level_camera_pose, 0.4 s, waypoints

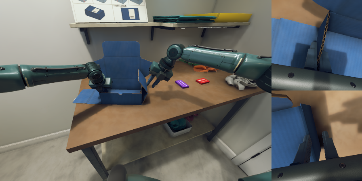R 86 299 469, -40 90 19, 91 42 -2, 24. L -185 363 496, 0 86 50, 100 0 0, 2. Base. Head -9 36. Camera 391, 0 59 81, 100 0 0
R521575367460590519591542498024 L454591374500586550600500500002 B500500500 E500500

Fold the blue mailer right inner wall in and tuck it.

R512573368459590518591542498052 L454592374500586551600500500000
